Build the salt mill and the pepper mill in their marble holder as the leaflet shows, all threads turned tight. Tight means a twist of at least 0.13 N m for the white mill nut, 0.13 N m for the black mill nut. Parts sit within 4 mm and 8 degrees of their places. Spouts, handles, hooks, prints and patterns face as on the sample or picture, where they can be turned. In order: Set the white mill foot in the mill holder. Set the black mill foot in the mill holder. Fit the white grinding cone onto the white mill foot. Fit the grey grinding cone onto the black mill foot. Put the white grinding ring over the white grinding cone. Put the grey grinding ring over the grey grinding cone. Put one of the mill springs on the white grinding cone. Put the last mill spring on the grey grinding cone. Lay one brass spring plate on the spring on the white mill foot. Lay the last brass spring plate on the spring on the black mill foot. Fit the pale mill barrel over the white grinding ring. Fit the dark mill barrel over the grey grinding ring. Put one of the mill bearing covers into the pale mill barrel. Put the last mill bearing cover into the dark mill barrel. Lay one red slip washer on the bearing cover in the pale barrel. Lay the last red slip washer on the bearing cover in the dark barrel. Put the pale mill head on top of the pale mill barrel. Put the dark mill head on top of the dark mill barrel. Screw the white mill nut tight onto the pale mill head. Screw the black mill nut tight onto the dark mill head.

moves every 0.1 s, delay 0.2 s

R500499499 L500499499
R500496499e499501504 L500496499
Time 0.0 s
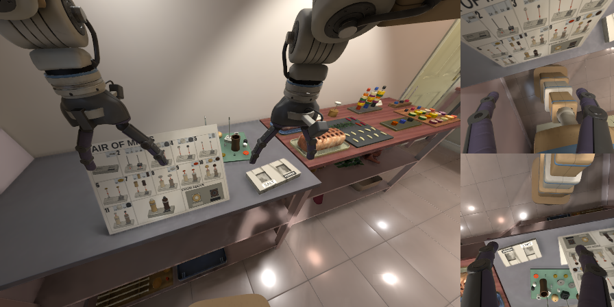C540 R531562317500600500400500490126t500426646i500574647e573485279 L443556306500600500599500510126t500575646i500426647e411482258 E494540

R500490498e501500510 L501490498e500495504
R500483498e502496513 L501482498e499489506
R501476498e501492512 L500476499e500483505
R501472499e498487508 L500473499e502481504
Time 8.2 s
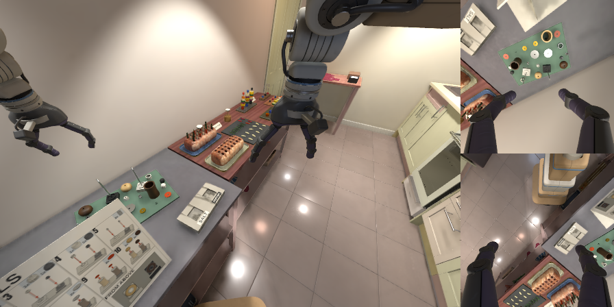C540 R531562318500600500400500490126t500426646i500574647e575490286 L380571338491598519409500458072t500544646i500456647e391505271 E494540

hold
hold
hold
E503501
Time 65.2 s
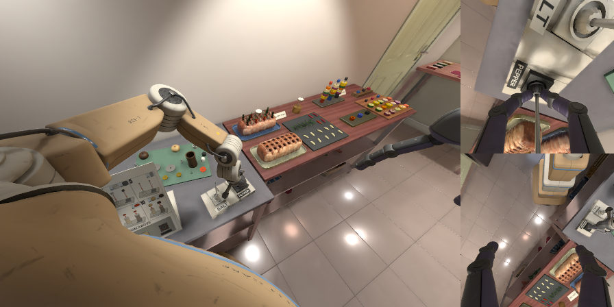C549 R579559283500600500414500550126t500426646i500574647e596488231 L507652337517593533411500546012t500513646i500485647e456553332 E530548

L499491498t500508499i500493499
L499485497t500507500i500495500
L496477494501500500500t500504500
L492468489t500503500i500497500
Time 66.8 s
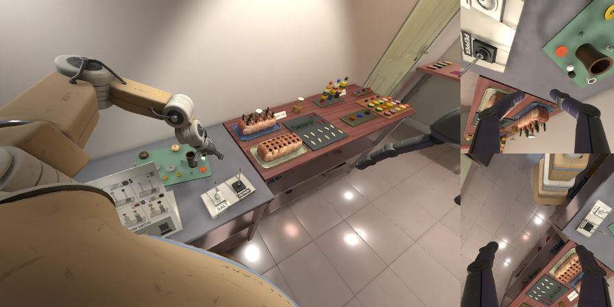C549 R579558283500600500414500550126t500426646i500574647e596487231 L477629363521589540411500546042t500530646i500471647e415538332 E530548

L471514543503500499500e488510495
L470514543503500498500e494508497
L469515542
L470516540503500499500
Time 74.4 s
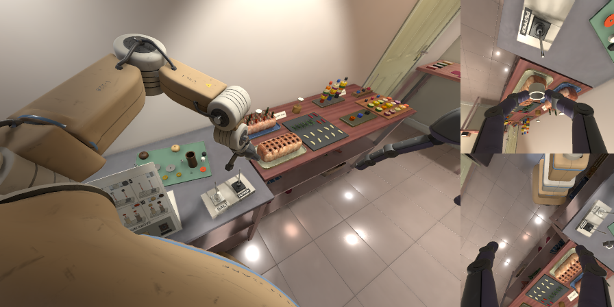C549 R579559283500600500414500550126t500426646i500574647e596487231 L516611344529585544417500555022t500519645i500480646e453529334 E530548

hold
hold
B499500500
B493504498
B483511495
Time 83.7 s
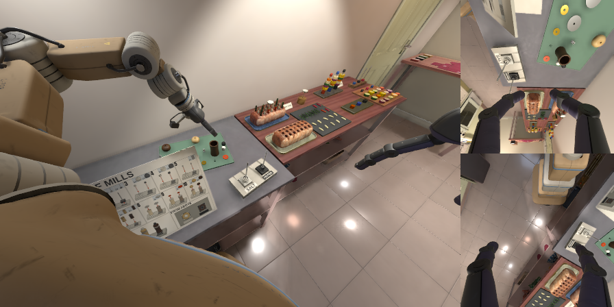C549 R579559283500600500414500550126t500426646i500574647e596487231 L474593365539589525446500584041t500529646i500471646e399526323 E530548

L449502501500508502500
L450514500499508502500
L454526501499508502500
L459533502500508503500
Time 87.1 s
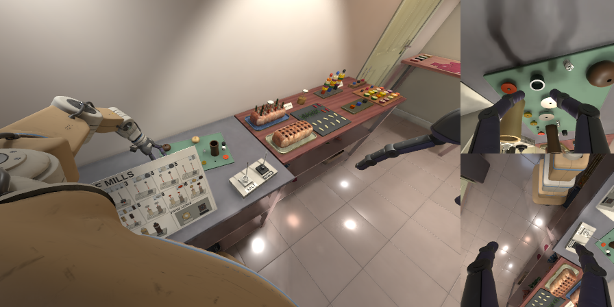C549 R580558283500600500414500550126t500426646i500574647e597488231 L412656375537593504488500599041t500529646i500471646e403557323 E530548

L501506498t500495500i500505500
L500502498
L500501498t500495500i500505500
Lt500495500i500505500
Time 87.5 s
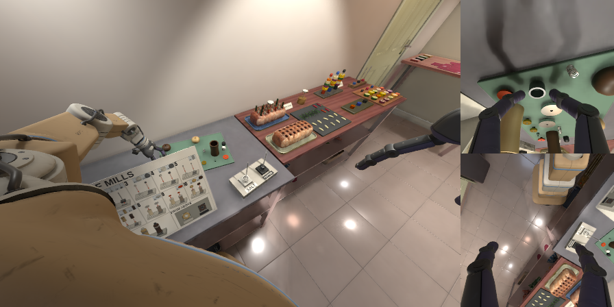C549 R579559283500600500414500550126t500426646i500574647e597488231 L411660375537593504488500599035t500526646i500474646e406561323 E530548

L501499498t500495500i500505500
Lt500495500i500505500
Lt500499500i500501500
Lt500490496i500515495
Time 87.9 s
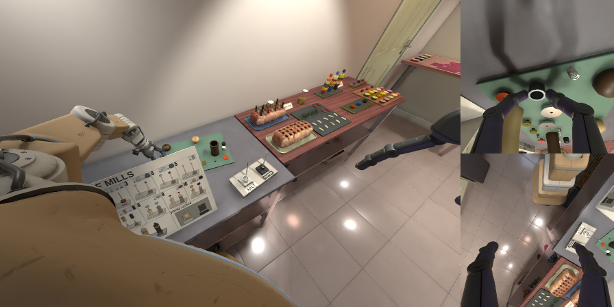C549 R580559283500600500414500550126t500426646i500574647e597488231 L411660375537593504488500599026t500521647i500478647e406562323 E530548

Lt500481491i500528487
Lt500475488i500536481
L501498498
Lt500476489i500536481
hold
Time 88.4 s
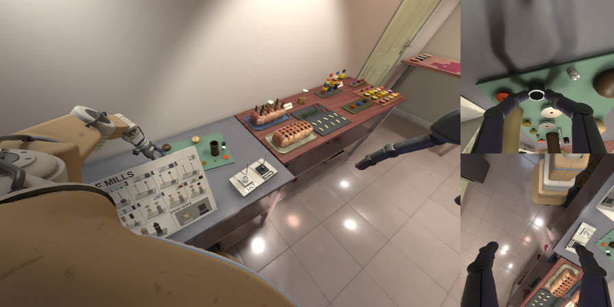C549 R579559283500600500414500550126t500426646i500574647e597488231 L411660375537593504488500599022t500519645i500480646e407562323 E530548

L501497497
L501491497
L502483498
L506473498
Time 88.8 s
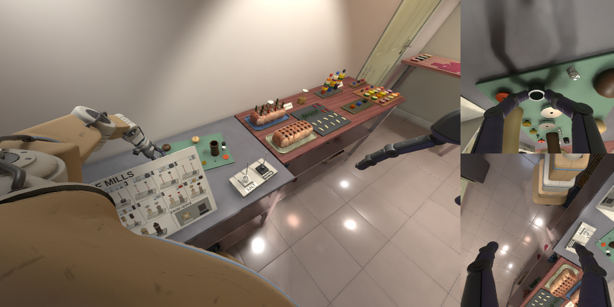C549 R579559283500600500414500550126t500426646i500574647e597488231 L411660375537593504488500599022t500519645i500480646e406562323 E530548

L512466497
L519459495
L525452495
L527450495
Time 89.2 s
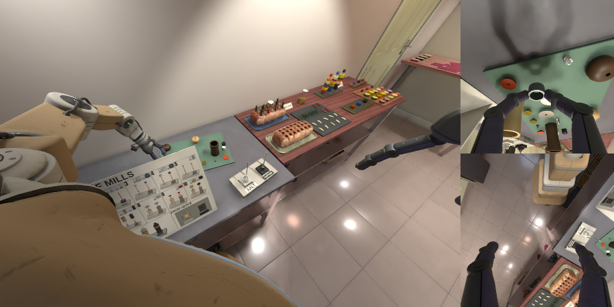C549 R580558283500600500414500550126t500426646i500574647e597488231 L414651375537593505488500599022t500519645i500480646e400551323 E530548

L528450495
L531450495
L532453495
L533453495
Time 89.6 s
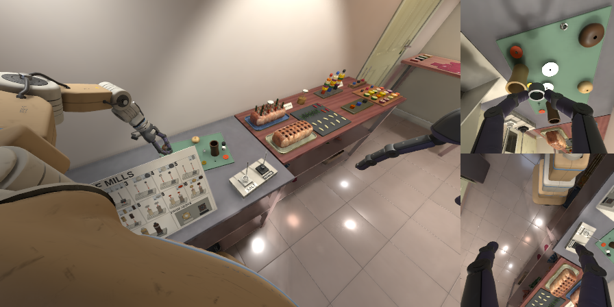C549 R580559283500600500414500550126t500426646i500574647e597488231 L427628373537593505488499599022t500519645i500480646e392537319 E530548

L536454495
L539457495
L541461494e515482510
L546467494e519482512
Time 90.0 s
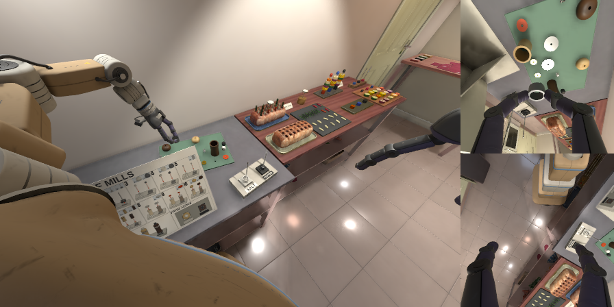C549 R580559283500600500414500550126t500426646i500574647e597488231 L439611372537593505488499599022t500519645i500480646e393533319 E530548

L550474493e526485515
L552488493e529490516
L555499493500501499500e532497517
L554508493e533504517
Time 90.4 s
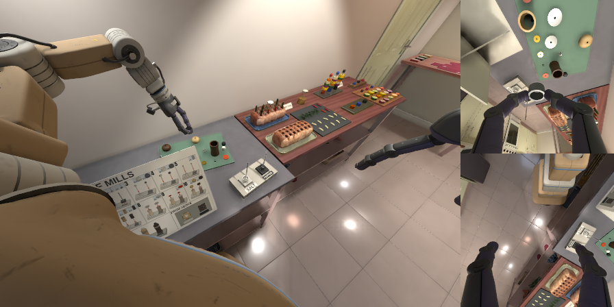C549 R579559283500600500414500550126t500426646i500574647e597488231 L458598370536593505488500599022t500519645i500480646e400526324 E530548

L553511492
L554512493
L553512493
L553512492
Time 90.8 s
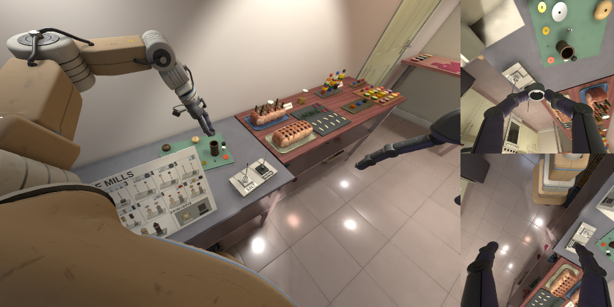C549 R579559283500600500414500550126t500426646i500574647e596487231 L482600368537593504489500599022t500519645i500480646e414526330 E530548

L552512493
L554512493
L554512493
L554513492
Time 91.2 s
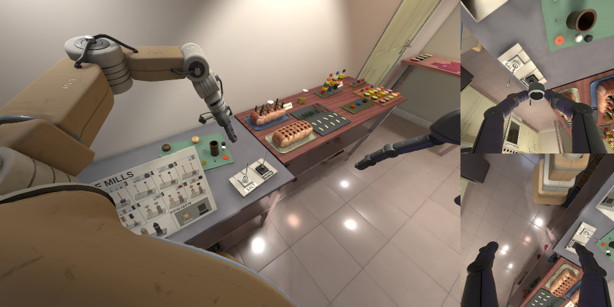C549 R579559283500600500414500550126t500426646i500574647e596487231 L504606365537593504489500599022t500519645i500480646e433529335 E530548

L550513493
L544512494
L534510495
L521507496
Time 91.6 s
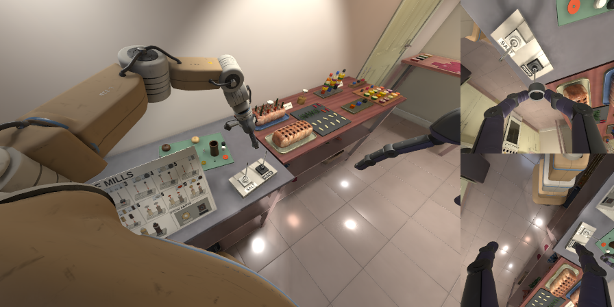C549 R579559283500600500414500550126t500426646i500574647e596487231 L527613363537593504489501599022t500519645i500480646e455533333 E530548

L511504497
L504502498
hold
hold
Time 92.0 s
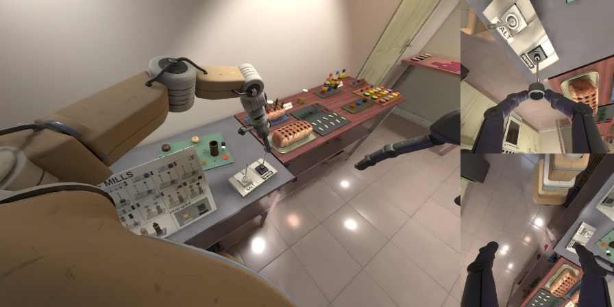C549 R579559283500600500414500550126t500426646i500574647e596487231 L538617362537593504489500599022t500519645i500480646e468537329 E530548

hold
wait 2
L497499499
L496499499
hold
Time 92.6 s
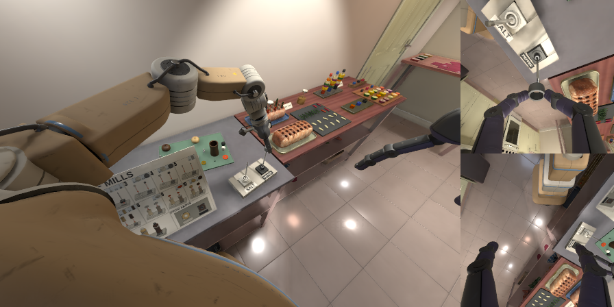C549 R579559283500600500414500550126t500426646i500574647e596487231 L539617362537593504488500599022t500519645i500480646e467537329 E530548

hold
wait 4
L499502498
L500506499
L500511499
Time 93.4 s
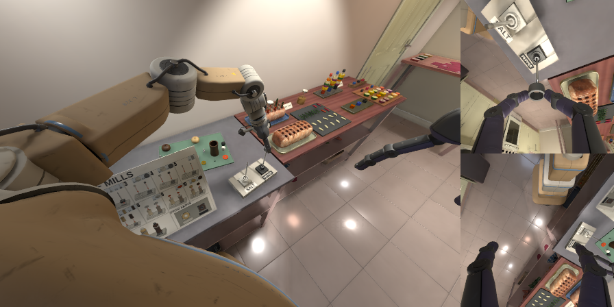C549 R579559283500600500414500550126t500426646i500574647e596487231 L538617362537593504488500599022t500519645i500480646e467537329 E530548

L499516499
L499524498
L499530498
L498537498
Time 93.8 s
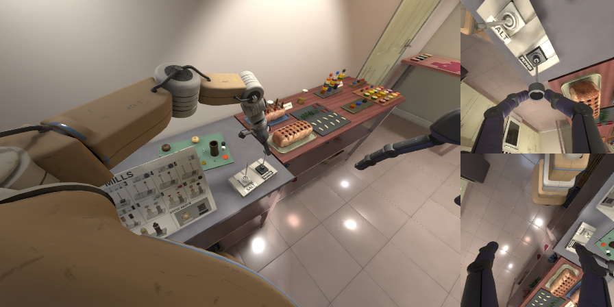C549 R579559283500600500414500550126t500426646i500574647e596487231 L538622362537593504489500599022t500519645i500480646e469540329 E530548

L498539498
L498535498
L499528498
L498521498e517521482
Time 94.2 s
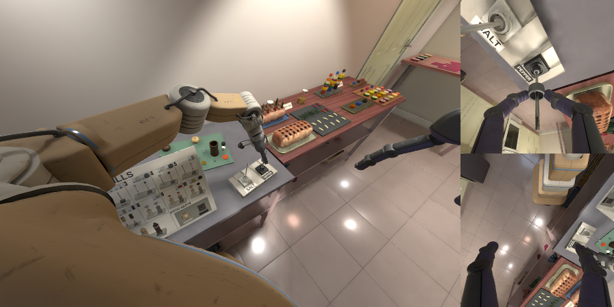C549 R579559283500600500414500550126t500426646i500574647e596487231 L538640362537593504489500599022t500519645i500480646e475554323 E530548

L498514497e513516485
L498507497e509512488
L498504498e506509491
L498502497e503507494
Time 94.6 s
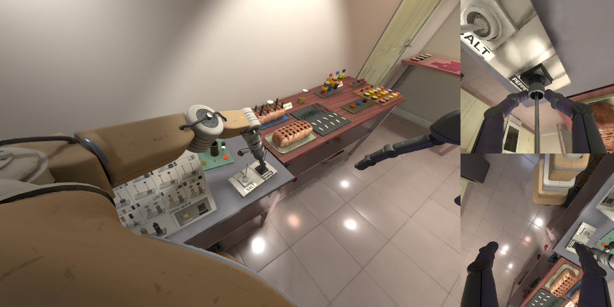C549 R579559283500600500414500550126t500426646i500574647e596487231 L538650362537593504489500599022t500519645i500480646e480561317 E530548

L498501497
L496501497500504500500
L495500497500508500500
L496500496500502500500e496500503
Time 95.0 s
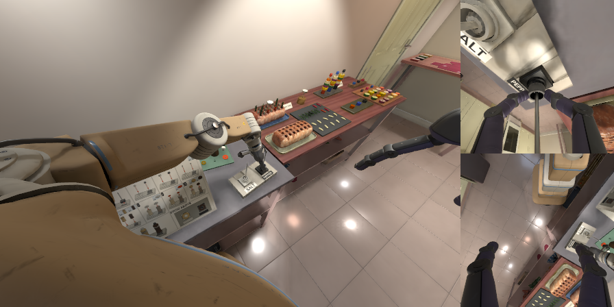C549 R579559283500600500414500550126t500426646i500574647e596488231 L539651363537593504489500599022t500519645i500480646e481563315 E530548

L497501496500493500500e496496505
L500499498501489500500e499496503
L500498497501490500500
L498499497500498500500
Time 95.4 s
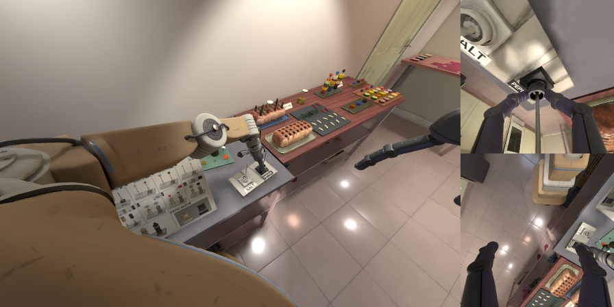C549 R579559283500600500414500550126t500426646i500574647e596488231 L538652363537593503490500600022t500519645i500480646e480562316 E530548

L497500497500506500500
L497499497500506500500
hold
L497500496
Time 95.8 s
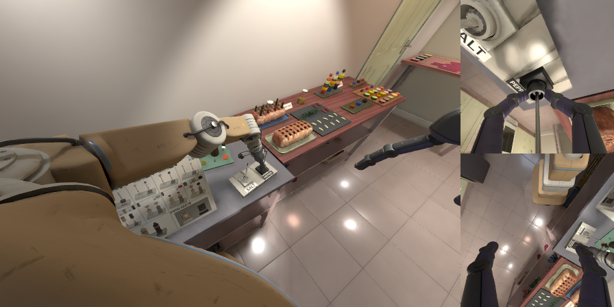C549 R579559283500600500414500550126t500426646i500574647e596488231 L539652363537593505486500599022t500519645i500480645e481562316 E530548

hold
hold
L497495497
L497491497
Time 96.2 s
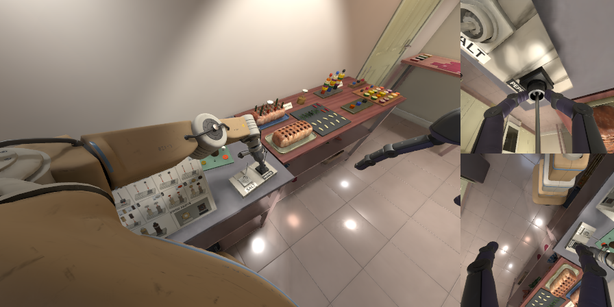C549 R579559283500600500414500550126t500426646i500574647e596488231 L539652363537593504488500599022t500519645i500480645e481563316 E530548

L497492497501500500500
L497495497
hold
hold
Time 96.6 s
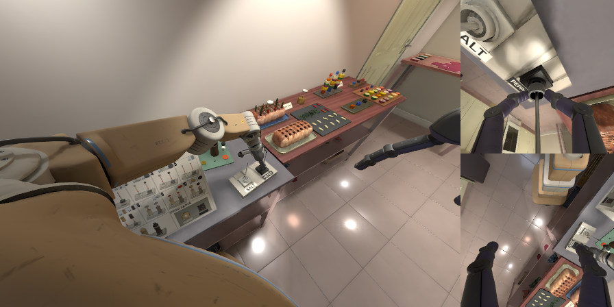C549 R579559283500600500414500550126t500426646i500574647e596487231 L538650363537593505488500599022t500519645i500480645e479560318 E530548

hold
hold
L497497497
L497496496
hold
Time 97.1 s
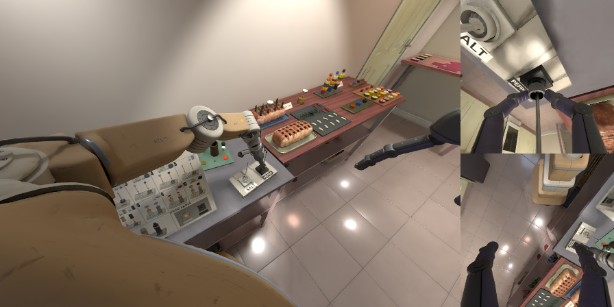C549 R579559283500600500414500550126t500426646i500574647e596487231 L539650363537593505488499599022t500519645i500480645e478560319 E530548

hold
hold
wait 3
L497499498
L497501498499500500500
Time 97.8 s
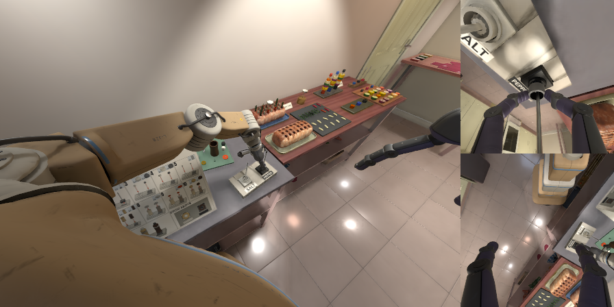C549 R579559283500600500414500550126t500426646i500574647e596487231 L538650362537593505488499599022t500519645i500480645e478559320 E530548

L498501497
L498500498500501500500
L496501497500505500500
L495500497500507500500
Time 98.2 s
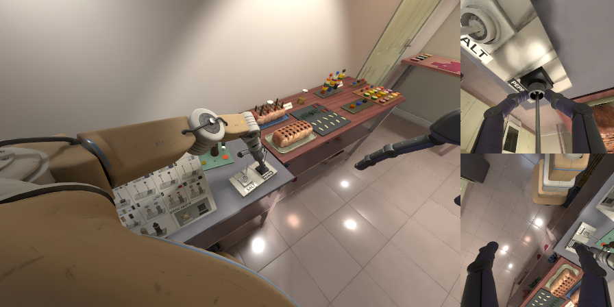C549 R579559283500600500414500550126t500426646i500574647e596487231 L538651363537593504489501599022t500519645i500480645e480562317 E530548

L497498497501501500500
L499498497501493500500
L500498497500489500500
L500498496500490500500
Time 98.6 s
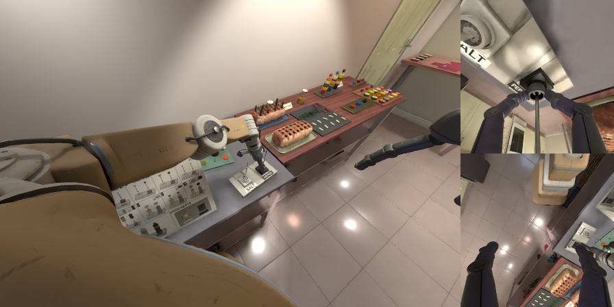C549 R579559283500600500414500550126t500426646i500574647e596487231 L538652363537593503492500600022t500519645i500480645e481563316 E530548

L498498496500498500500
L496498497500506500500
L496498497500507499500
L497498497
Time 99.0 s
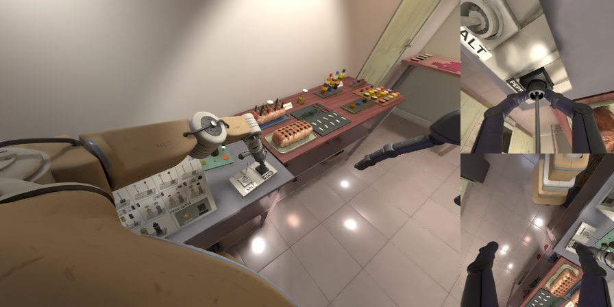C549 R579559283500600500414500550126t500426646i500574647e596487231 L538652363537593506484500599022t500519645i500480645e481563315 E530548

hold
hold
hold
Lt500487495i500519493
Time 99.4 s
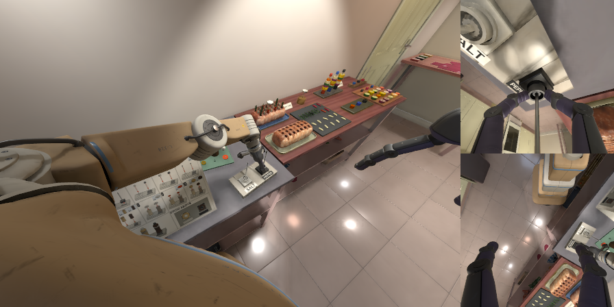C549 R579559283500600500414500550126t500426646i500574647e596487231 L538652363538593504489500599022t500519645i500480645e481563315 E530548

Lt500501500i500501500
L497496497t500502500i500498500
Lt500504500i500496500
L496492497501499500500
L495486498t500502500
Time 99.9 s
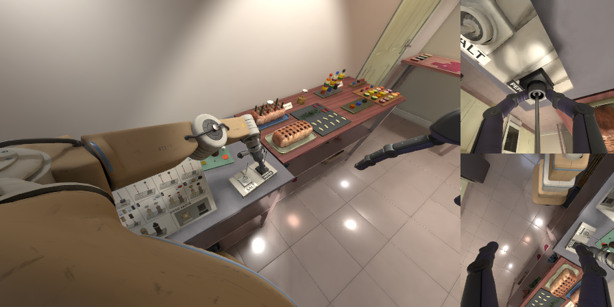C549 R579559283500600500414500550126t500426646i500574647e596487231 L538652363538593504489500599028t500522646i500477646e481563316 E530548

L489478500500500500500t500503500
L480474503t500501500
L468473508
L457477510t500501500i500499500
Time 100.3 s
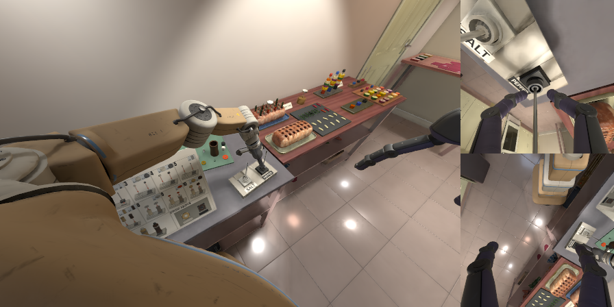C549 R579559283500600500414500550126t500426646i500574647e596487231 L534645364537593505488499599033t500525646i500476646e471555325 E530548

L452483512499500500500t500494499i500509498
L450488512499498500500t500496501i500504501
L450493512499494500500i500503501
L451494512500490500500t500493498i500509497e462492506
